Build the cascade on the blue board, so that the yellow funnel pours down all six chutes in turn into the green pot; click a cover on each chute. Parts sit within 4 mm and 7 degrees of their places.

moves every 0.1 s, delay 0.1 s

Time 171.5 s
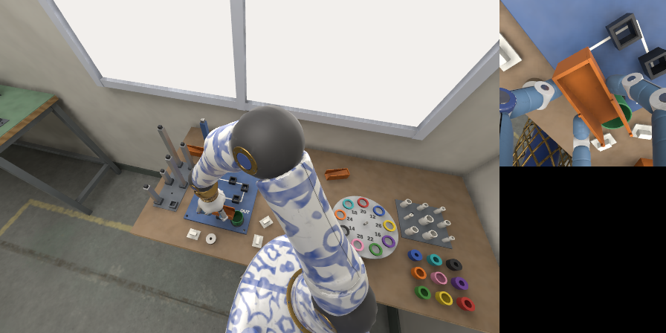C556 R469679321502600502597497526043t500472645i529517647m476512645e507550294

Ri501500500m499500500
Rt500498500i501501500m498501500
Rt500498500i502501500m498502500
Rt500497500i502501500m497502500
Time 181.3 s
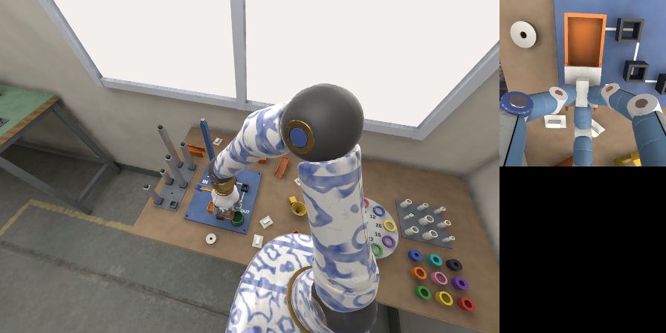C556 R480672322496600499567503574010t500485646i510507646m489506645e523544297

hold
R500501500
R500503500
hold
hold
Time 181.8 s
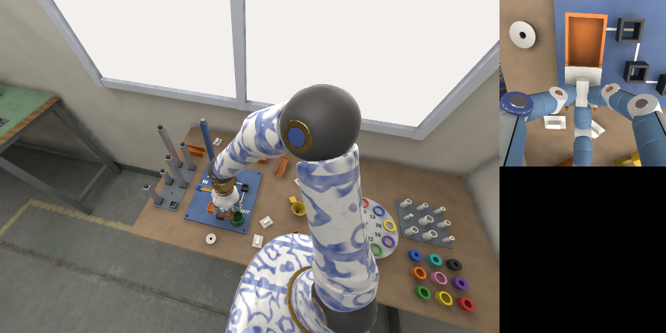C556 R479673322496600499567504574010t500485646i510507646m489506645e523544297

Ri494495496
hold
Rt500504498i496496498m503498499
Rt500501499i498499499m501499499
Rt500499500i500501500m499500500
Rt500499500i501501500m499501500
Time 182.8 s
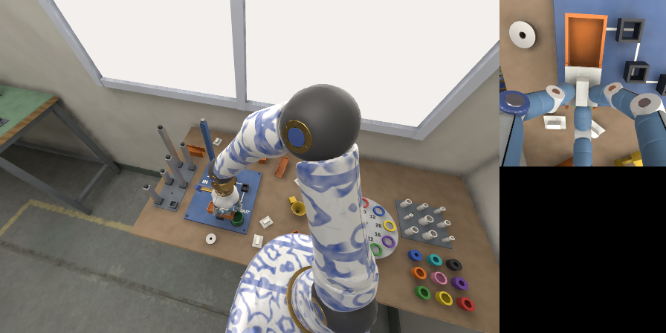C556 R479673322496600499567504574017t500482646i513509646m487508645e523545297

Ri508503500m493504501
hold
R500498500i503501501
R500489500500499500500m498501501
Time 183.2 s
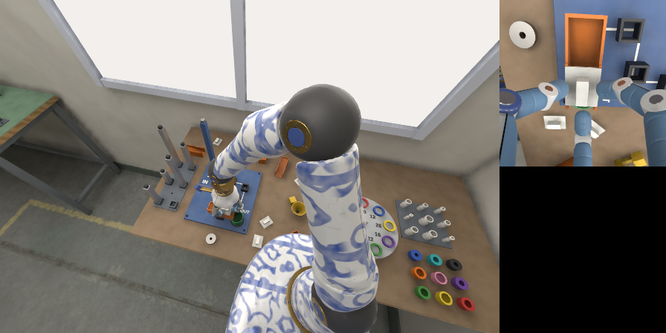C556 R479673322496600499567504574032t500476646i521512646m480512646e523544297

R499479501500497500500
R496476503501494499500
R491479507501492498500
R484486513500489498500
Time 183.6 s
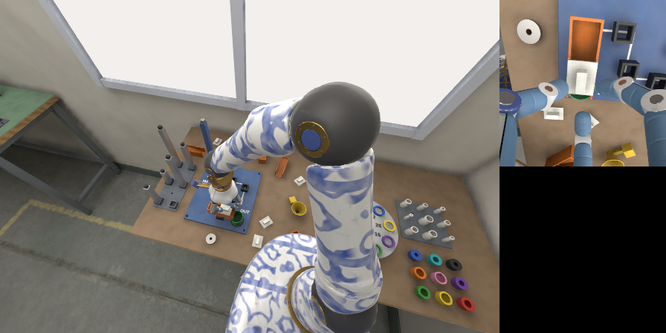C556 R477664323497600500561502579034t500476646i522513647m478513647e526541293

R480492517500488498500
R481495517501489498500e494511514
R484497513501492499500e495509512
R491498508500496500500
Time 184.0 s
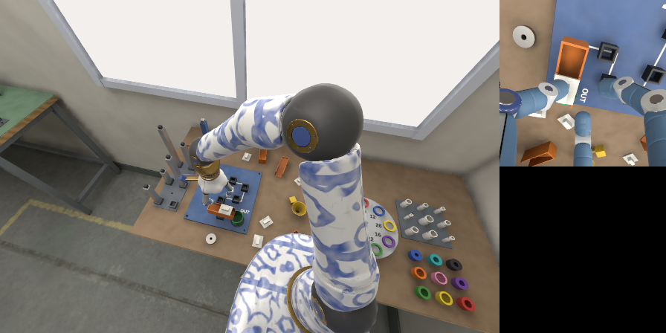C556 R470661329500600500549500587034t500476646i522513647m478513647e524544297

hold
R500500500
hold
hold
B500505500
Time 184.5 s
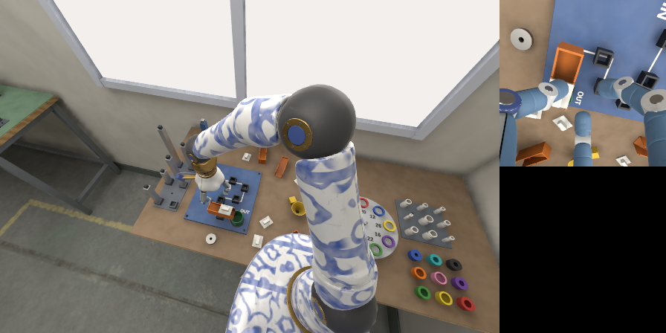C556 R469661331500600500547500588034t500476646i522513647m478513647e523546299

B500515500
B500525500
B500532500
B500537500
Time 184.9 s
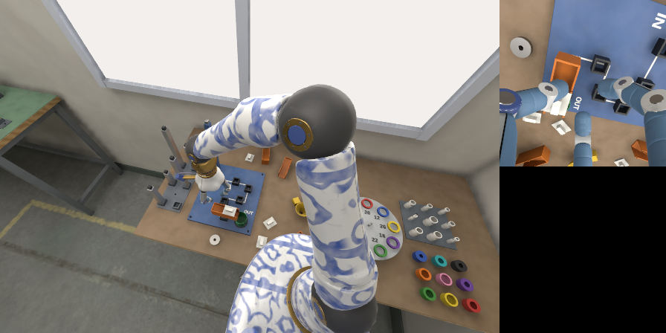C556 R469661331500600500547500588034t500476646i522513647m478513647e521546299

B500539500
B500538500
B500533500
B499526500
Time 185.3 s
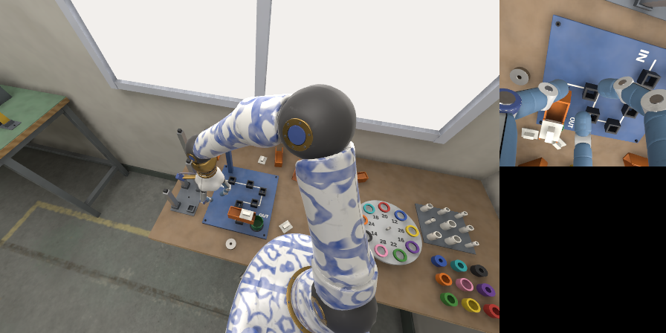C556 R469661331500600500547500588034t500476646i522513647m478513647e523546299

B499516500
hold
hold
R501497500 B500500500
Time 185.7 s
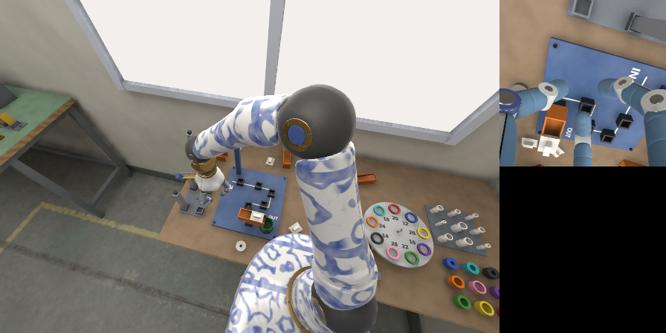C556 R469661331500600500547500588034t500476646i522513647m478513647e523546299

R499487501500497500500
R497475502500493500500
R495464505500491500500
R491458509500489500500
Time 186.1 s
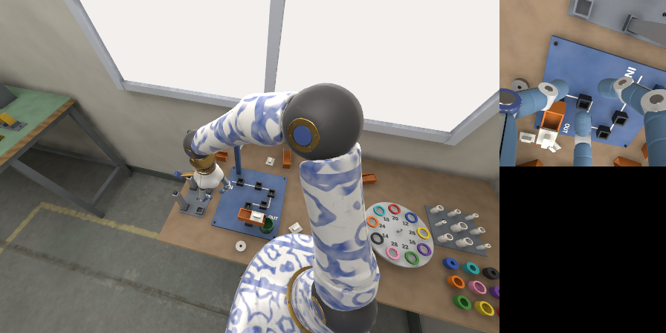C556 R468653331500600500541500591034t500476646i522513647m478513647e525543296

R483459515500488500500
R477462520500488499500
R472469523500487499500
R469476526500488500500
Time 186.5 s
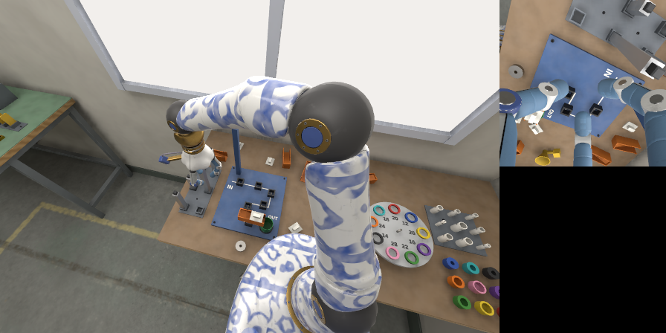C556 R461638337500600500526500596034t500476646i522513647m478513647e525543296

R468486527500489500500
R469496526500489500500
R473507523500490500500
R477515519501491500500
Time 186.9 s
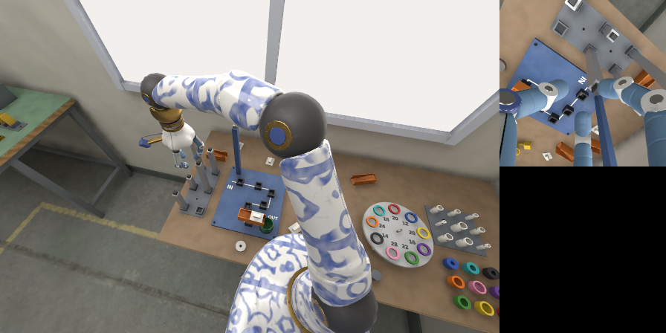C556 R448631348500600499509501600034t500476646i522513647m478513647e515553305

R482525515501491500500
R485535512501490500500
R489544510501489501500
R492549507501488501500e494525515
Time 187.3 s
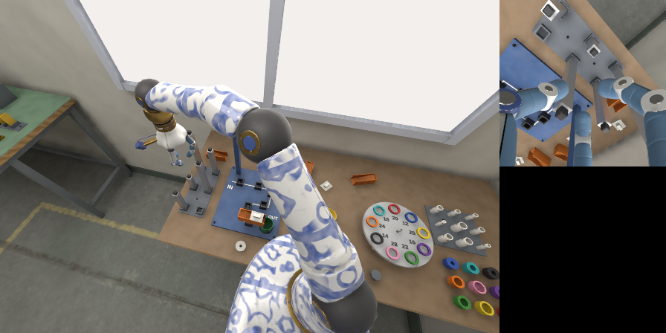C556 R440641355501600499495501600034t500476646i522513647m478513647e507566311

R495547504500488500500
R498541502500489500500
R499532500500492501500
R500523500501494501500
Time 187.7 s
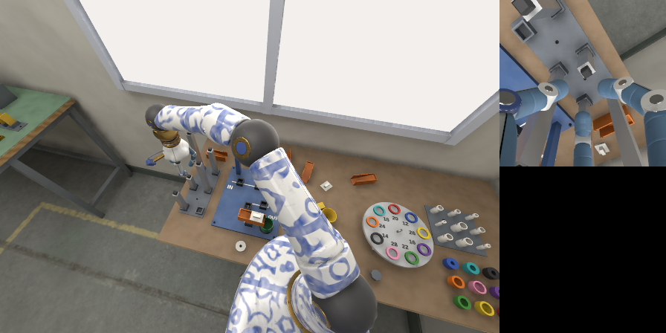C556 R437663357501600499476501597034t500476646i522513647m478513647e504577317

R500512500
R500504500500499500500
R501500500
hold
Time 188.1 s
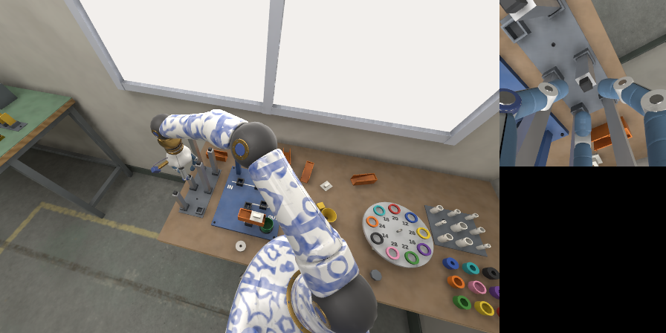C556 R437667357500600500472500596034t500476646i522513647m478513647e503579318

R500500500
R499504501
R498510502499500500500
R498515502
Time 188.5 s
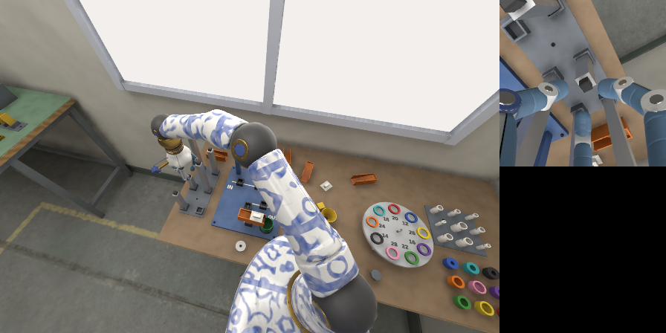C556 R437669358500600500472500596034t500476646i522513647m478513647e503581318

R499518501
R500518500
R501517499
R501514499
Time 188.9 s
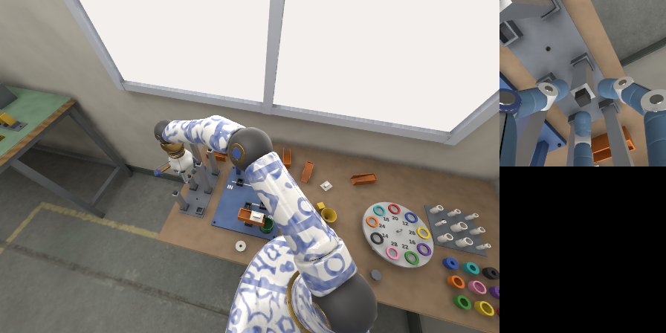C556 R436675358500600499472501596034t500476646i522513647m478513647e501584319

R500511500
R500506500
hold
hold
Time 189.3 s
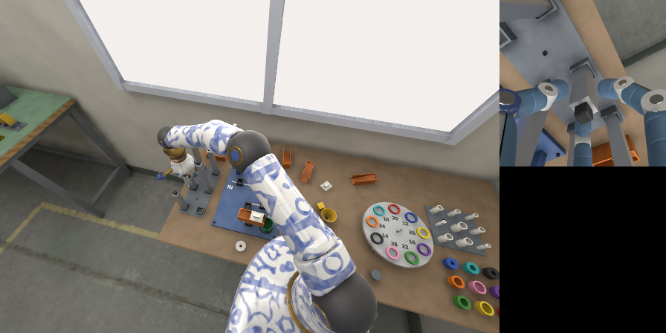C556 R436680358500600499472501596034t500476646i522513647m478513647e501586320

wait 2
Rt500504501i495497500m505497500
Rt500509501
Rt500504500i495497500m505497500
Rt500505500i495497500m505497500
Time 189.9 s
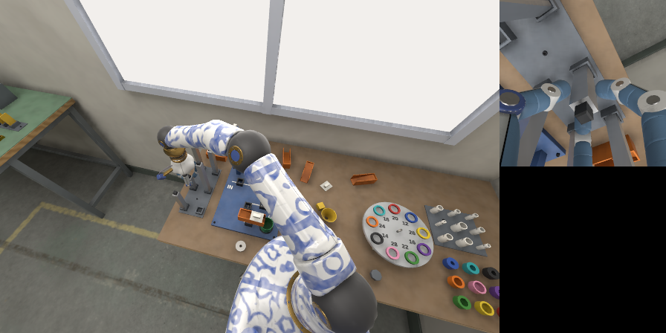C556 R436680358500600499472501596027t500480647i519511647m481511647e501586320

Rt500503499i498499499m502498499
Rt500506498i495497497m506496497
Rt500509496i492495495m510494494
hold
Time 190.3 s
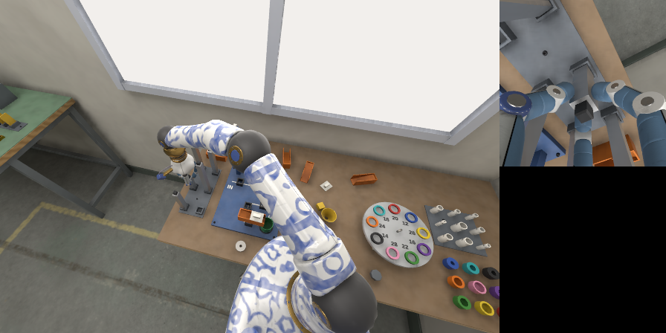C556 R436680358500600499472501596020t500482647i515509646m484510647e501586320

R500493500t500506497i495497497m507494496
R500482500t500506497
R500469500500504500500i495497498
R500459499500510500500m506494497
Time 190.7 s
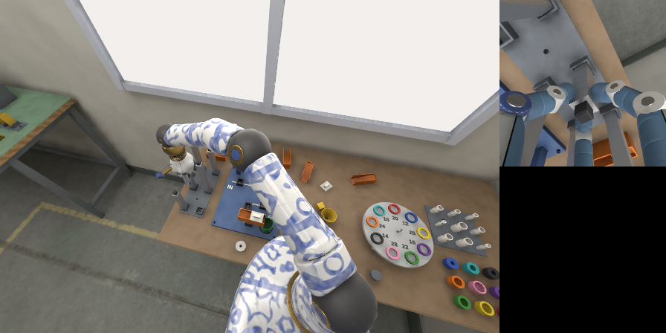C556 R436675358500600499473501596019t500483647i515508645m484510646e502582318

R501454498500515500500t500507497i494497498m507493496
R501452498500517500500t500508496i493496496m508492495
R502451498500518500500t500509496i492495496m510492495
R502451496500518500500e505481491
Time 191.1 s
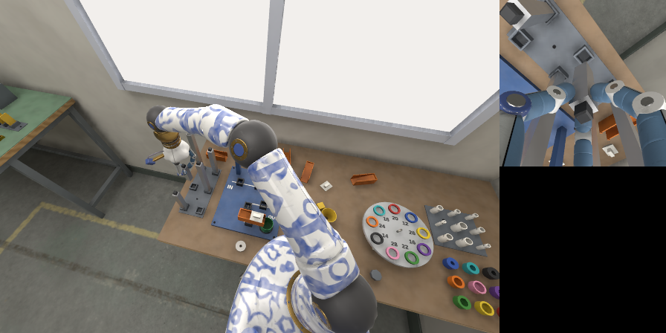C556 R436658357499600499492501600019t500483646i514509646m484510646e503574315

R503454494499517500500
R504458493499516500500
R505466490500514499500
R507475488500511499500
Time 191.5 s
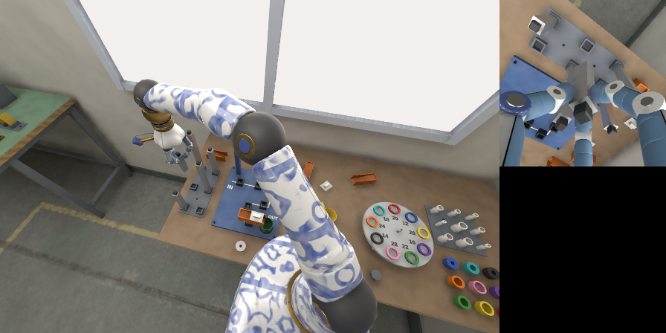C556 R438636355499600499520501598019t500483646i514508645m484510646e506564309

R508486486500509500500
R511496483500509500500
R517504481500510500500t500508497i495497498m508492495
R525510480499512500500t500507497i496497498m507493496
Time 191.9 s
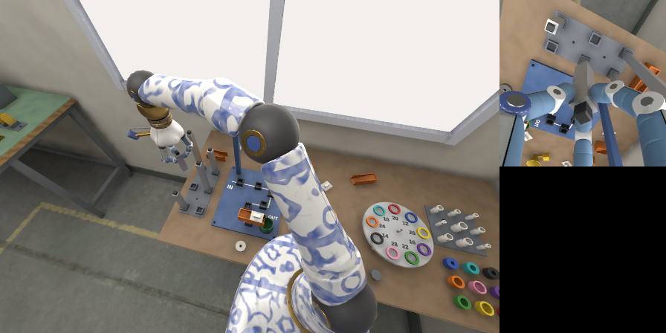C556 R442631348500600500534500594019t500483646i514508645m484510646e512555304

R533515481499515500500t500508496i495497497m508492495
R539517483500517500500t500509496i494496497m509491495
R543517486500518499500i493496497m509491494
R545517489499518500500
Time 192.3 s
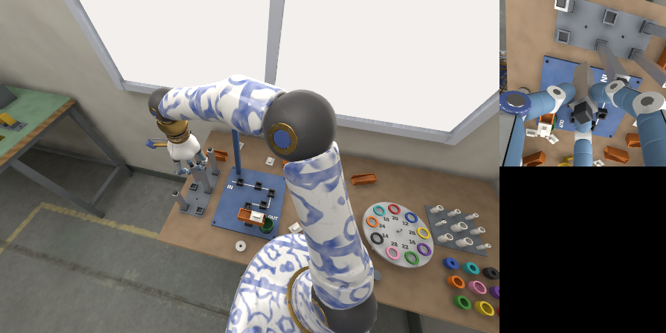C556 R457638340500600500555500583019t500483646i514508645m484510646e522545297

R545517491499518500500
R545517492499518499500
R543519493500517499500
R542522494500517500500e515494494
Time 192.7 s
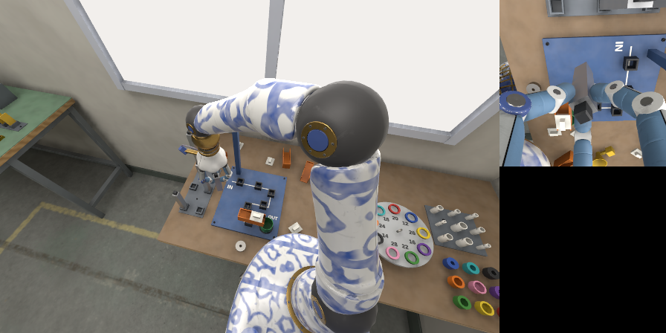C556 R477646337500600499576501565019t500483646i514508646m484509646e529539291

R541526494500518500500e512497499
R536529495500518499500
R529531495500516499500
R521532497500514500500
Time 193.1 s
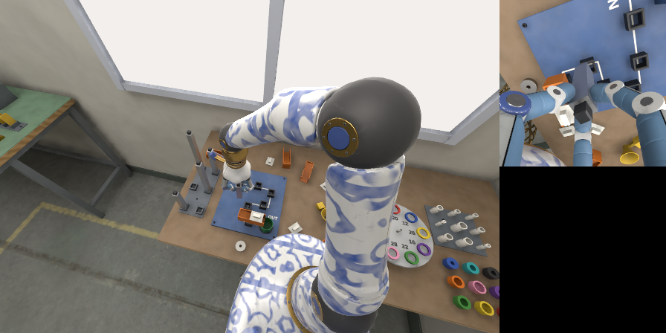C556 R492657335500600500589500545019t500483646i514508646m484509646e532539291

R512529498500511500500
R505525499500508499500
R502517500
R500507500500501500500
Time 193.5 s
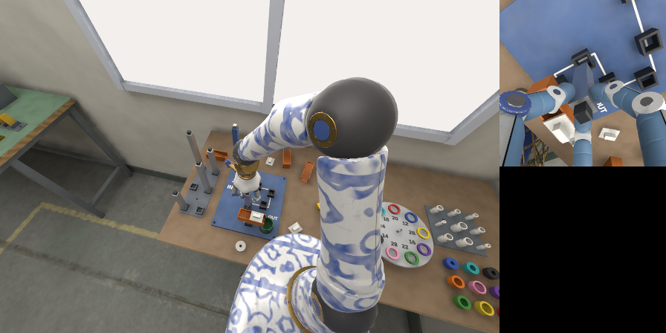C556 R498670334500600499596500528019t500483646i514508646m484509646e530543298

Ri496497498m508492495
Rt500507497i498498499m506493496
hold
R500500500
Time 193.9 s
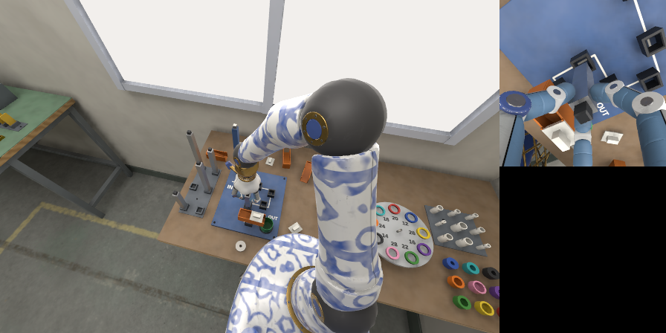C556 R498671334500600499596500528019t500483646i514509646m484509646e530543298

R499503501500499500500
R498504501500498500500
R499504500
R500504499
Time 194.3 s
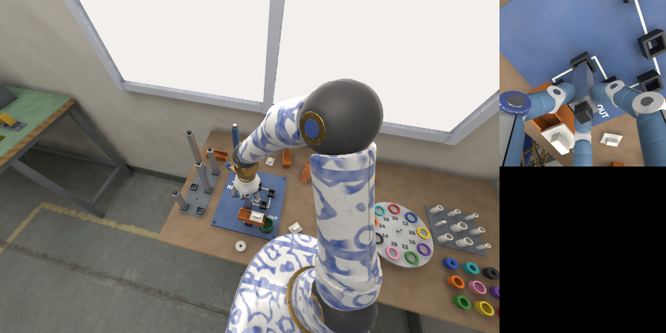C556 R498673334500600499596500529020t500483646i514509646m484510646e529544299

R500504500
R500506500
R501507499501500501500
R501508499501500502500
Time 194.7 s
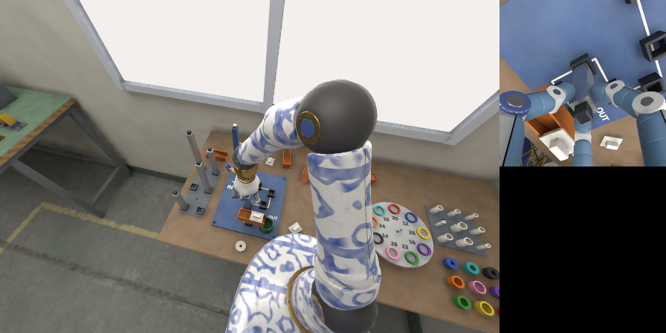C556 R498675334500600499596500530020t500483646i514509646m484510646e528545300

R501508500501500502500
R501508500
R501506499
R500503500
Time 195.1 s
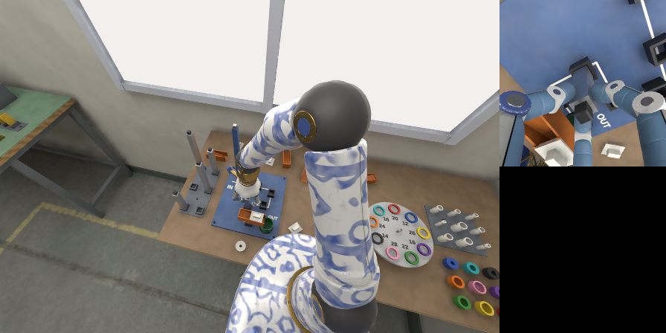C556 R498678334498600500596502530020t500483646i514509646m484510646e528546302

R500501500
Rt500509496i497497498m507492496
Ri496496498m508491495
Rt500510495i495495497m509490494
Rt500505498i497498499m505495498
R500500500t500500501i500501500m500500501
R500499500t500499500i501501500m499501500
R500499500t500499500i502501500m499501500
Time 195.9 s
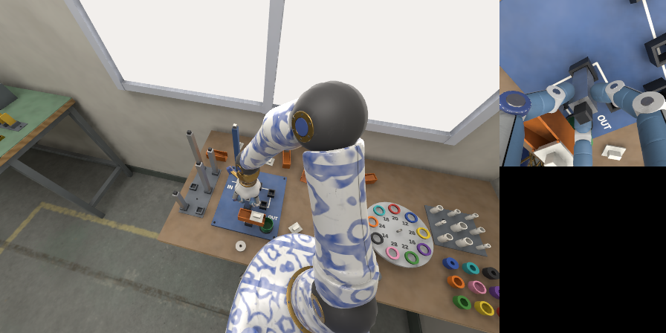C556 R498679334498600500596502530022t500482647i515509646m483511647e528547302

R500493500t500498499i502501500m498501499
R500483500t500497499i503501500m498501499
R501476499t500491500i508504501m492504500
R502473500500501500500t500486501i512507501m488506501
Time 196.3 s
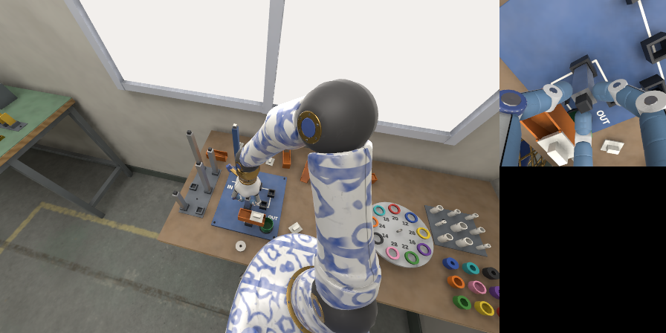C556 R498673334498600501596502530030t500477646i519511646m480512646e530543298

R507476502t500483501i516509501m485508501
R515483504499503500500t500485500i514508500m487507500
R525490507499504500500
R536495510500505500500
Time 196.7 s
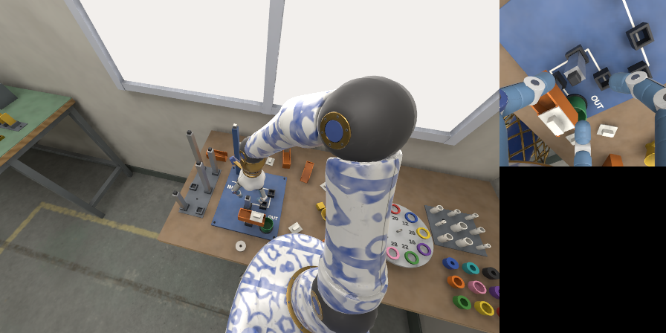C556 R503665335498600500596502526064t500460647i534519647m465520647e534540294

R544498512500506500500e522498500
R549501513500507499500i501501500
R552504514499508499500
R552505514499508499500
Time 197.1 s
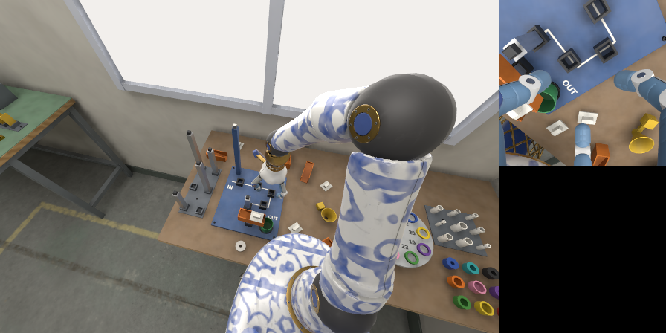C556 R525665342498600500599502516070t500457647i537521647m463521646e545539294

R552505514500507499500
R552504513501507499500
R552505513500508499500
R551505514500508499500
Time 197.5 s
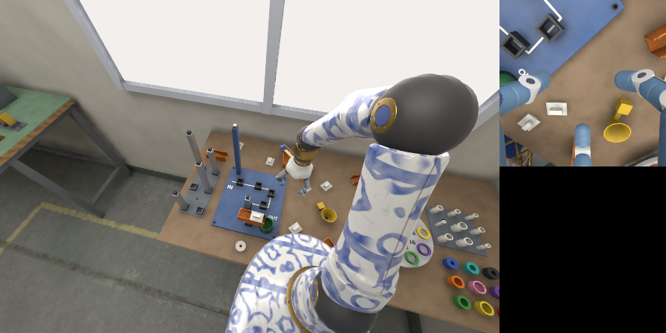C556 R547667348498600500600502504070t500457647i537521647m463521646e554541297

R551505514500507499500
R551504514500507499500
R552505513500508499500e526512508
R552505513500508500500
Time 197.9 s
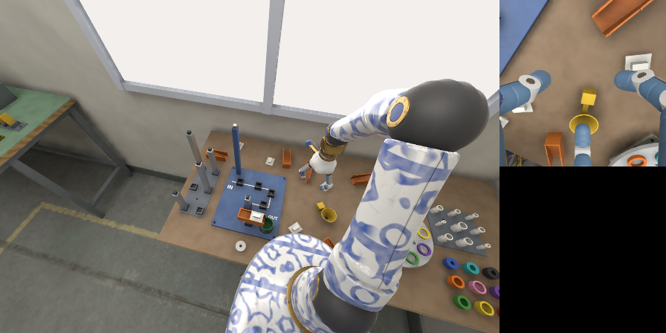C556 R567669354499600500600501494070t500457647i537521647m463521646e561545300

R552505514501507500500
R551505514501507499500
R551505513500507499500
R552504514500507499500
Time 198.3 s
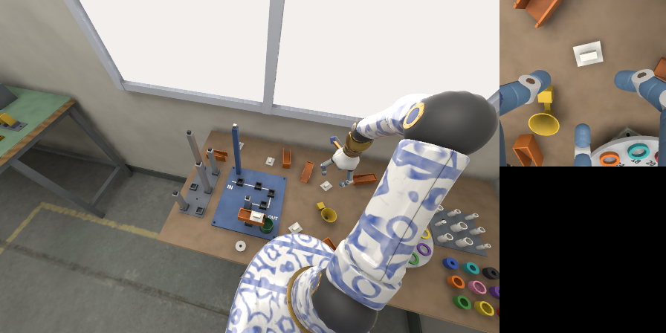C556 R589672360499600500599501483070t500457647i537521647m463521646e572551304

R551505514501508499500
R550505514501508499500
R550507513500507499500
R549509513500507499500
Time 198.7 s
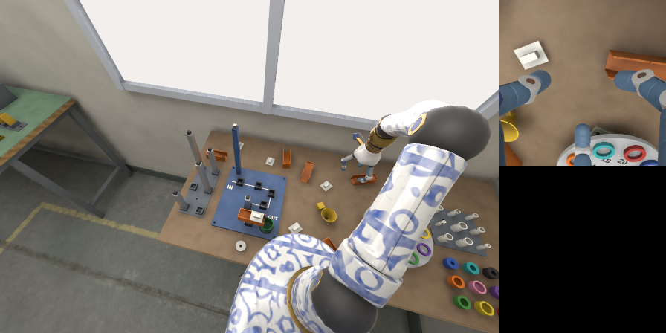C556 R614674367499600500596501471070t500457647i537521647m463521646e585564309

R543511512501506499500
R538512510501506499500
R528514508500505499500
R517516505500504499500
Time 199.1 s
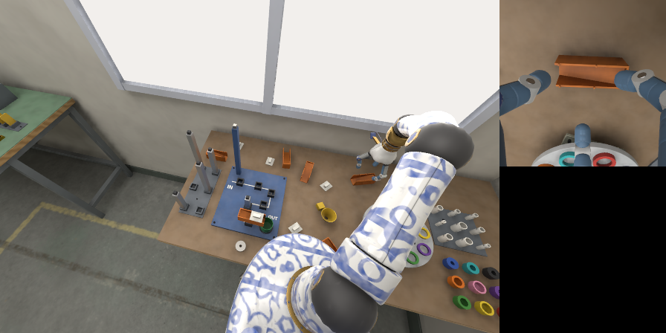C556 R630679372499600500593501463070t500457647i537521647m463521646e591574312

R508513503
R503506501
R501501500501500499500
hold
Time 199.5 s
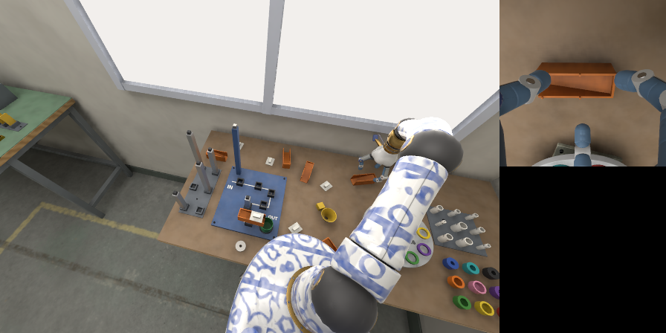C556 R633683373500600500592500461070t500457647i537521647m463521646e593580314

hold
R500508501
R501517503500501501500
R501522502
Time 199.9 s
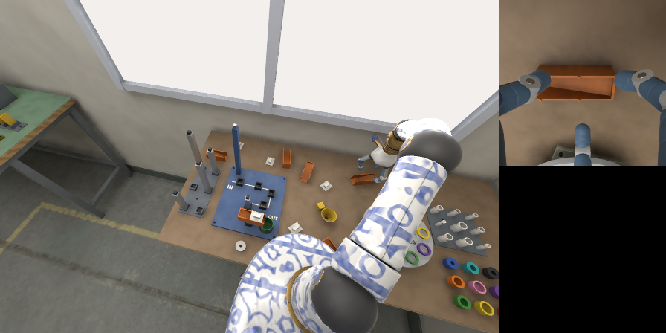C556 R633686373500600500592500460070t500457647i537521647m463521646e594581315

R500521501
R499518500
R500514500
hold
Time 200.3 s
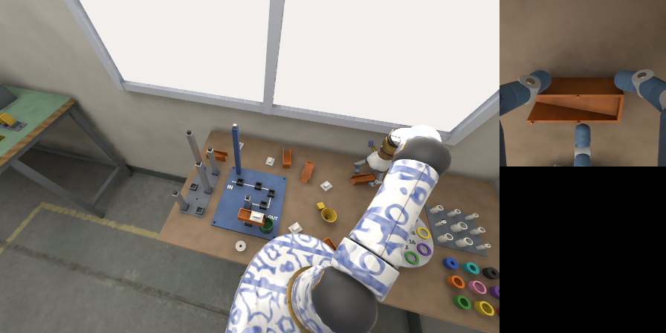C556 R633694373499600500591501460070t500457647i537521647m463521646e595588316

R500502500
hold
hold
Rt500503500i498498500m502499500
Rt500509500i493496500m507496500
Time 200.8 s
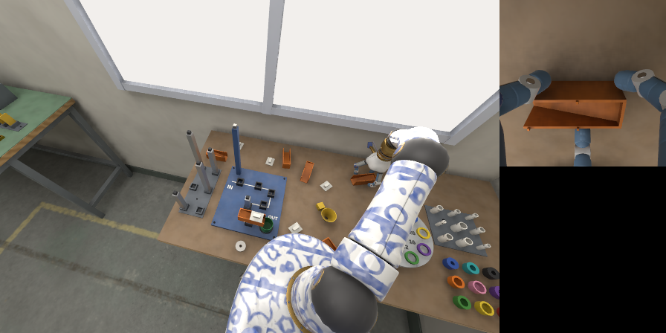C556 R633696373499600500591501460070t500457647i537521647m463521646e595589317

Rt500512500i490494500m510494500
Rt500511500i490494500m510494500
Rt500506500i496497500m504498500
Rt500501500m501500500
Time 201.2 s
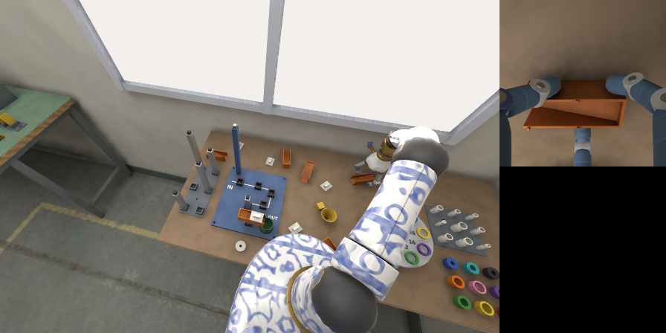C556 R633696373499600500591501460048t500469647i528515647m471517647e595589317

Rt500504498i496499498m505497498
Rt500507498i491497497m510494497
R500498499t500508497i490496497m511493496e504499497
R499487499500499500500m512492496
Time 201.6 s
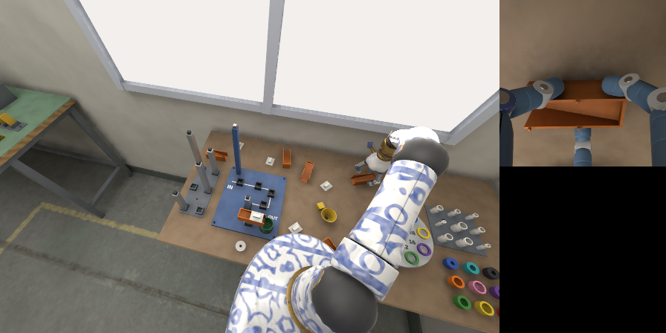C556 R633696373499600500591501460045t500471646i526514646m471517647e595589317

R498475499500497500500t500506498i492499498
R493467499500494500500m511492497
R487466497499492500500i493501499
R479467494499491500500
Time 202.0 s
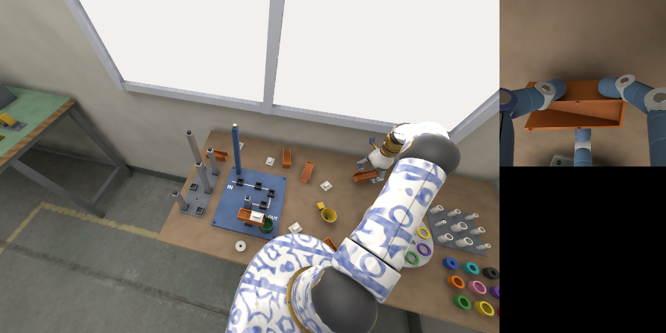C556 R631685373499600500594501465042t500473646i524512645m471517647e593579313

R471470492500490500500
R462473490500489501500
R455477488499489501500
R451482487499489500500t500504499i493501498m512492496
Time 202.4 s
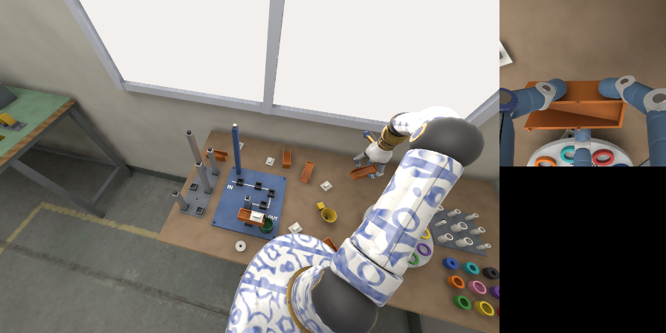C556 R620674370500600501598501479042t500473646i523513646m470517647e587566309

R449485487500488500500
R448489487500488501500t500505498i494497497m512493496
R448491487499488501500
R447492487499488501500e480482489
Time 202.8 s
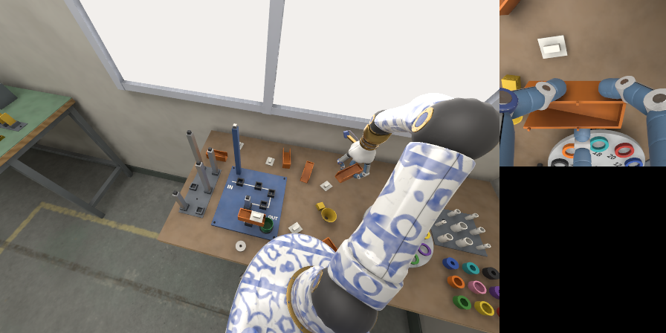C556 R595667363500600501600500498042t500474646i523512645m470517647e574551302

R447493486499488501500e481484489
R449494486499488501500e480485490
R448494487499488501500e479487490
R447493487500488501500i494501499e479488490
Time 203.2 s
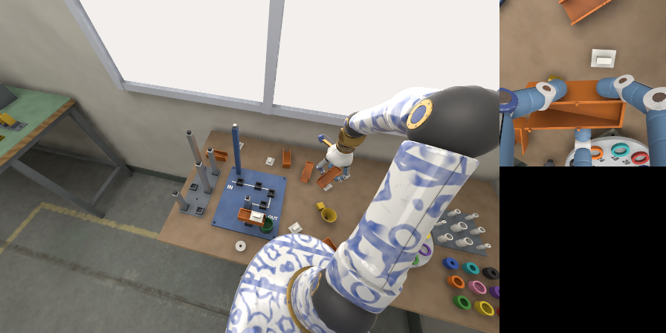C556 R575664357500600500599500515041t500474645i523511645m471517647e567545299

R448493486500488500500e480489490
R448493487499488500500
R447493487499488501500
R448493487500488501500
